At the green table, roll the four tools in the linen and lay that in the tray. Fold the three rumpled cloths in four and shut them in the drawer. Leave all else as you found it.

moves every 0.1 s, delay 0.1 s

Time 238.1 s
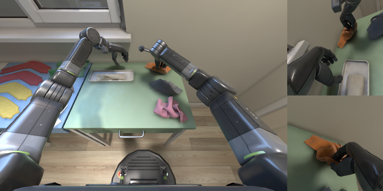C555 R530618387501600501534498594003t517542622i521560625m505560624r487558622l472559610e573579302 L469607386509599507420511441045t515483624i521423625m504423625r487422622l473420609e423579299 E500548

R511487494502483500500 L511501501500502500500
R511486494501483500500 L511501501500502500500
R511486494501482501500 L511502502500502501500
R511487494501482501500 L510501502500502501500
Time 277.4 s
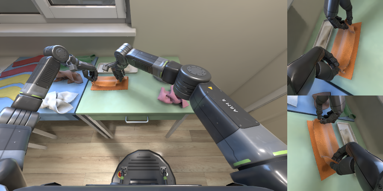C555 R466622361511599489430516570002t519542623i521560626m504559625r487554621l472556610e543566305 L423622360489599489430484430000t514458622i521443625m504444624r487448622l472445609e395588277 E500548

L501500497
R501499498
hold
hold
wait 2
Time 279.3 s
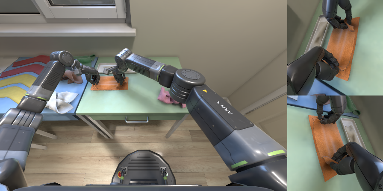C555 R466629361512599487430517569003t518542623i521560625m504559625r487555621l472557610e542570304 L423629360488599488430483430000t514458622i521443625m504444624r487447622l473444609e396591276 E500548

R504500497503500503500t497491501i500501500m500501500r500506500l500506500 L498499496502500498500i500496500m500496501r500493500l500494500
R504500496503500503500t497488501i500506500m500506500r500507500l500507500 L498500497503500498500t500511502i500492501m500493501r500492500l500493500
R504500496503500503500t499496500i500502500m500502500r500502500l500503500 L498500497503500497500t500505501i500497501m500497501r500497500l500496500
R503499496503500503500t500494500i500506500m500506500r500506500l500506500 L498500496503500497500t500506500i500494500m500494500r500494500l500493500
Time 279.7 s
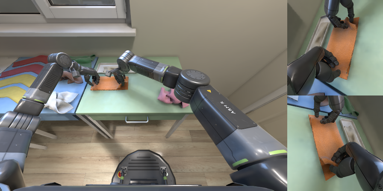C555 R467629360508599491430512570019t515530625i521563625m504563625r487564622l472565610e548572305 L422629359491599492430488430018t515470625i521436625m504437626r487436622l473435609e394592273 E500548

R503499496503500502500t500499500i500502500m500502500r500502500l500503500 L498499496503500497500t500501500i500499500m500499500r500499500l500498500
R503499496502500502500t500494500i500506500m500506500r500506500l500506500 L498499496502500498500t500506500i500495500m500494500r500494500l500494500
R503499496502500502500t500498500i500502500m500502500r500502500l500502500 L498499497502500498500t500502500i500499500m500498500r500498500l500498500
R504499496502500502500t500494500i500506500m500506500r500506500l500506500 L499499497t500506500i500494500m500494500r500494500l500494500
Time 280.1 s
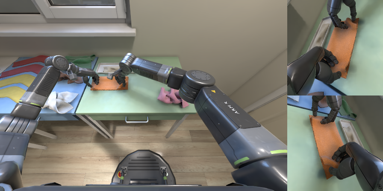C555 R468629359505600495429507570028t515525624i521568625m504568625r487569621l472571610e552573305 L421629358495600495430493429027t515474625i521432626m504432626r487431622l473430610e392593270 E500548

R504500496502500502500t500498500i500502500m500502500r500502500l500502500 L499499497502500498500t500501500i500499500m500499500r500499500l500499500
R503499496t500494500i500506500m500506500r500506500l500506500 L499498496t500506500i500494500m500494500r500494500l500494500
R503499497t500498500i500502500m500502500r500502500l500502500 L498499496501500499500t500502500i500499500m500499500r500499500l500499500
R503498498t500494500i500505500m500505500r500505500l500505500 L498497497t500506500i500494500m500494500r500494500l500494500
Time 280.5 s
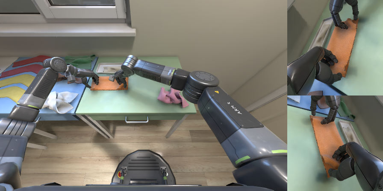C555 R469630358503600497429504570038t515521624i521573625m504574625r487574622l472576610e555573305 L420630357497600497430496429036t515479625i521428626m504427626r487426622l473425610e391593268 E500548

R503498498
R502498498500500501500 L500498498
hold
hold
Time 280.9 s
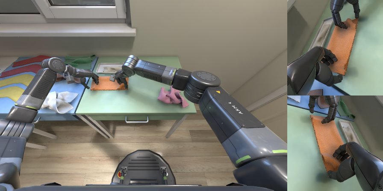C555 R470629358502600497429504570046t515516624i521577625m504577625r487577622l472579610e556574305 L420629356497600497429496429045t515483625i521423626m504423626r487422622l473420610e391593267 E500548

hold
R500500499503500502500t501504500i500498500m500499500r500498500l501499500
R500501499505500503500t501509499i500496499m500498499r500495500l501496499
R500501500505500503500t500504500i500495500m500495500l500497500
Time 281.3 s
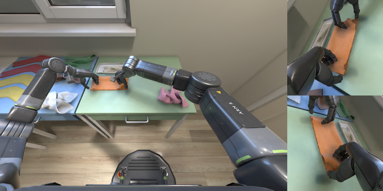C555 R469630358500600500429500571041t515520624i521575625m504576625r487575622l473577609e557575305 L420629356497600497430496429045t515483625i521423626m504422626r487422622l473420610e391593267 E500548

R499499501503500503500t500503500i500498500m500499500r500495500l500495500
R498499501502500503500t500500501m500499500r500498500l500498500
R498499501502500502500t500503500i500495500m500495500r500495500l500496500
R498499501t500504500i500496500m500495500l500496500
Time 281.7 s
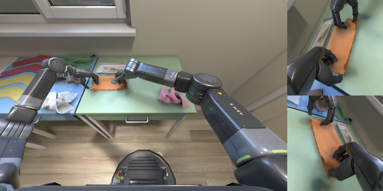C555 R468630359497600504429495570035t515523625i521572625m504573625r487570622l473573609e558576305 L420629356497600497429496429045t515483625i521423626m504422626r487422622l473420610e391593267 E500548

R498499502t500505500i500495500m500495500r500495500l500495500
R498499502499500500500t500504500i500495500m500495500r500496500l500495500
R498498502499500499500t500504500m500495500r500495500l500495500
R498498502498500498500t500505500i500495500m500495500r500495500l500495500
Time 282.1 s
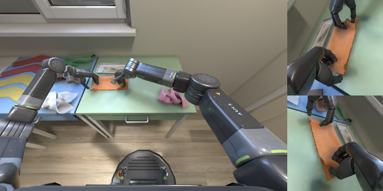C555 R467630360497600503429496570022t515528625i521565625m504566625r487564622l472567609e556575305 L420629356497600497429496429045t515483625i521423626m504422626r487422622l473420610e391593267 E500548

R498498502497500497500i500495500m500495500r500495500l500494500
R498498501t500504500i500495500m500495500r500495500l500495500
R499498501t500505500i500495500m500495500
Rt500503499i500499500m500499500r500496500l500496500
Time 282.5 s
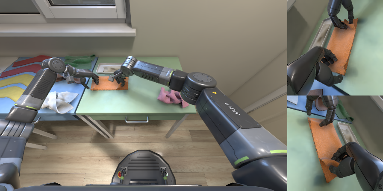C555 R466630361500600500429500571011t515533625i521559625m504560625r487558622l472560609e553574305 L420629356497600497429496429045t515483625i521423626m504422626r487422622l473420610e391593267 E500548

Rt500507498i500496499m500498499r500496500l500496500
Rt501511497i500494498m500497499r500496500l500496500
Rt501510497
hold
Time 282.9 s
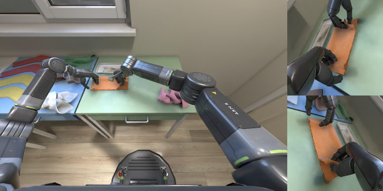C555 R466630361500600500429500571004t515538623i521557625m504558625r487554622l472555609e552574305 L420629356497600497429496429045t515483625i521423626m504422626r487422622l473420610e391593267 E500548

Rt500509497i499495498l500499500
Rm501498499
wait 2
R501498499499500499500
R500496500498500498500
R500493500496500496500
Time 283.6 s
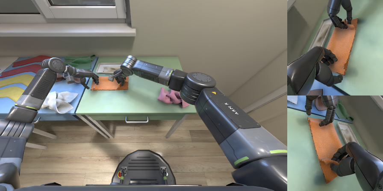C555 R466630361501600499429502570004t515538623i520557625m504557625r487554622l472555609e551574305 L420629356497600497429496429045t515483625i521423626m504422626r487422622l473420610e391593267 E500548

R500490500494500493500
R500488499492500492500
R501487499491500491500
R502487499492500491500
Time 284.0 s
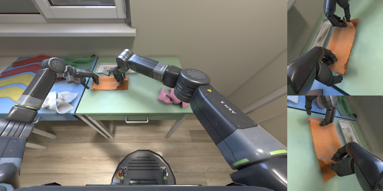C555 R467626361512599489430516570004t515538624i520557625m504557624r487554622l472555609e543569304 L420629356497600497430496429045t515483625i521423626m504422626r487422622l473420610e391593267 E500548

R501488498493500492500
R501490498494500494500
R502492498495500495500t501509497
R502494498497500497500
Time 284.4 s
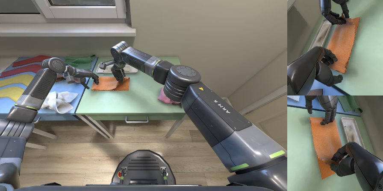C555 R467622360521596480432529568004t515538624i520557625m504557624r487554622l472555609e533565302 L420629356497600497430496429045t515483625i521423626m504422626r487422622l473420610e391593267 E500548

hold
hold
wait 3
R502499498
hold
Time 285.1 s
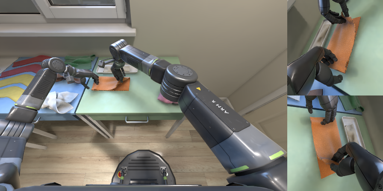C555 R467621360522595479433530567004t515538624i520557625m504557624r487554622l472555609e532564302 L420629356497600497429496429045t515483625i521423626m504422626r487422622l473420610e391593267 E500548

hold
R501498498
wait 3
R502501497
R503503496
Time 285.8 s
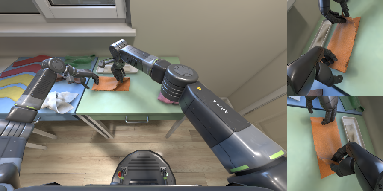C555 R467621360522595479433530567004t515538624i520557625m504557624r487554622l472555609e532564302 L420629356497600497429496429045t515483625i521423626m504422626r487422622l473420610e391593267 E500548

R503505495499500500500
R502504495
R502505495
R503504495
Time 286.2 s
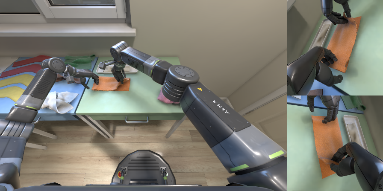C555 R468624358522595478433531567004t515538624i520557625m504557624r487554622l472555609e534566302 L420629356497600497429496429045t515483625i521423626m504422626r487422622l473420610e391593267 E500548

R503505496
R502505496
R499505498501500501500e500501500
R498503500503500502500e502500501
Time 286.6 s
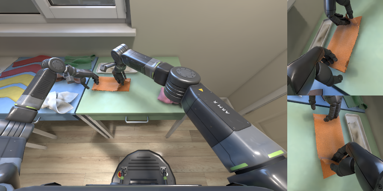C555 R468626357522595478433531567004t515538624i520557625m504557624r487554622l472555609e536567303 L420629356497600497429496429045t515483625i521423626m504422626r487422622l473420610e391593267 E500548

R498502502503500503500
R498502502504500504500
R499503502505500505500
R499502502506500506500
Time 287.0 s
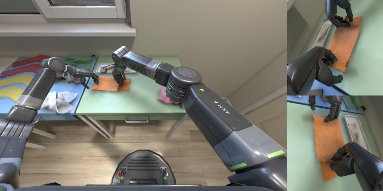C555 R467628358518597483431525568004t515538624i520557625m504557624r487554622l472555609e539568304 L420629356497600497430496429045t515483625i521423626m504422626r487422622l473420610e391593267 E500548

R499502501506500507500
R498502501507500507500
R499502501507500507500
R499502501507500506500
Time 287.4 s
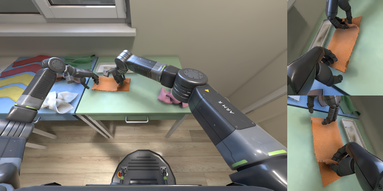C555 R465629360509599492430512570004t515539623i520558625m504557624r487554622l472555609e545571305 L420629356497600497429496429045t515483625i521423626m504422626r487422622l473420610e391593267 E500548

R500501500505500505500t500505498i500496499m500499500r500501500l500501500
R501501499504500504500t500499500i501500500m500502500r500505500l500506500
R502500498t500495501i501503500m500503500r500507500l501506500
R503500497t500494501i500504500m500503500r500507500l500507500
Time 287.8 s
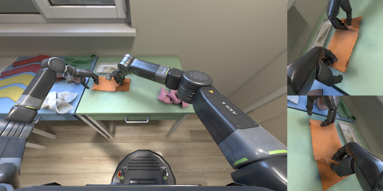C555 R465630360502600498429503570006t515538623i521558625m504559625r487557622l472558609e550573305 L420629356497600497429496429045t515483625i521423626m504422626r487422622l473420610e391593267 E500548

R503499497t499492501i500505500m499505501r500506500l500506500
R503499496i500503501m500503501
R503498496t500495500i500504500m500504500r500504500l500505500
R503498497t500498500i500502500m500502500l500503500
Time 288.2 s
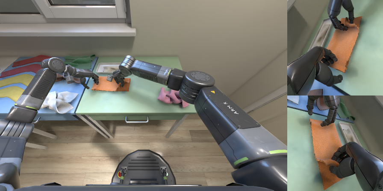C555 R466630359502600498429502570019t515530625i521563626m504563625r487564622l472565609e551573305 L420629356497600497430496429045t515483625i521423626m504422626r487422622l473420610e391593267 E500548

R503499497t500496500i500504500m500505500r500505500l500505500
R503499497t500498500i500502500m500502500r500502500l500502500
R503499497t500495500i500505500m500505500r500505500l500505500
R503498497t500498500i500502500m500502500r500502500l500502500
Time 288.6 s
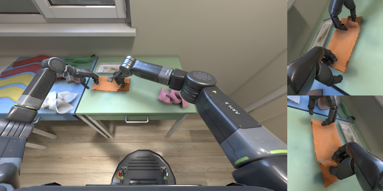C555 R466630359502600498429503571026t515526624i521567625m504567625r487568622l472570609e553573305 L420629356497600497429496429045t515483625i521423626m504422626r487422622l473420610e391593267 E500548

R503499497t500495500i500505500m500505500r500505500l500505500
R503499497t500498500i500502500m500502500r500502500l500502500
R503499497t500494500i500506500m500506500r501505500l500506500
R503498497t500498500i500502500m500502500r501502500l500502500
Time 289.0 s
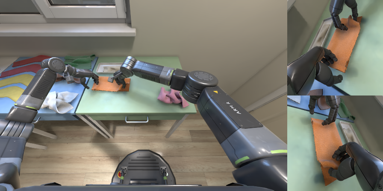C555 R467630358502600498429503570035t514522624i521572625m504572625r487573622l472574610e554573305 L420629356497600497429496429045t515483625i521423626m504422626r487422622l473420610e391593267 E500548

R504498496t501494500i500506500m500506500r500506500l501506500
Rt501498500i500502500m500502500r500502500l501501500
R503499497t500494500i500505500m500505500r500505500l500505500
R502499497t500496500
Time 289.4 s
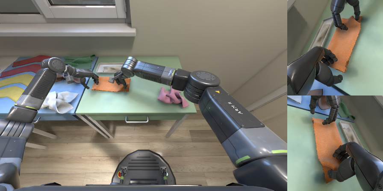C555 R468630357502600498429503571044t515517624i521577625m504577625r488577622l473579610e555573305 L420629356497600497429496429045t515483625i521423626m504422626r487422622l473420610e391593267 E500548

Ri500503500m500503500
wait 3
R501498499
R501497499 L501497499t500502500i500499500m500499500r500499500l500499500
R502492499501500501500 L501493499501501499500i500498500m500498500r500498500l500498500
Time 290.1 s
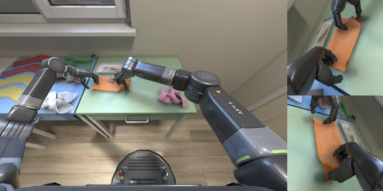C555 R469630356502600498429503570051t515514624i521580625m504580625r488580622l472583610e556573305 L420629356497600497429496429045t515483625i521423626m504422626r487422622l473420610e391593267 E500548

R504485498501500502500t500501500i500499500m500499500r500499500l500499500 L502487500502502499500i500499500m500499500r500499500
R509478495502501502500e515489503 L504483501502505499500t500504500i500496500m500496500r501496500l500496500
R514475492502502503500i500499500m500499500r500498500e521487503 L507481501502509498500t500502500i500498500m500498500r501498500l500498500
R520479489503504503500t500501500i500499500m500499500r500499500l500499499 L510485502501511498500t500504500i500496500m500496500r500496500l500496500
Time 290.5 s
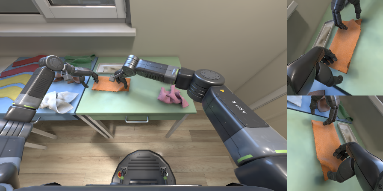C555 R471624355500600501430499571050t515514624i521579625m504579625r488580622l472582610e562570306 L421624357499600499426499433052t515486625i521420626m504419626r488419622l472416610e391592269 E500548

R525485487503505503500r500499500 L512490503500512499500t500502500i500498500m500499500r500498500l500499500
R527489486503505503500t500505500i500498500m500499500l500499500 L514494504500512500500t500504500i500496500m500497500r500497500l500497500
R528489486503505503500t500501500m500499500r500499500 L515495504500512500500t500502500i500498500l500499499
R528490486503506502500t500504500i500498500m500498500 L515496503500512501500t500503500i500497500m500497500r500497500l500498499
